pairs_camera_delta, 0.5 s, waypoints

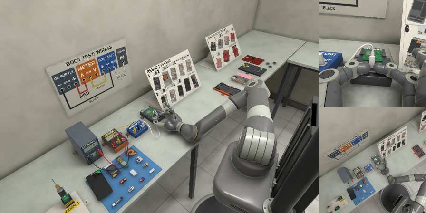R -12 56 1288, -71 -33 61, 69 -51 52, 4, tips 0 -17 159, 30 94 176, 0 11 160, -30 97 176. Base. Camera 1721, -6 -77 -63

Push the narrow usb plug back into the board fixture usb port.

position x=+2 y=+8 z=+4 rotation rx=-0.2 ry=+0.2 rz=-0.1 grip=-4 thumb thumb_x=+0 thumb_y=+11 thumb_z=-7 index index_x=+0 index_y=+0 index_z=+0 middle middle_x=+0 middle_y=-16 middle_z=-10 ring ring_x=+0 ring_y=+0 ring_z=+0 | base forward=+0 left=+0 turn_left=+0.0
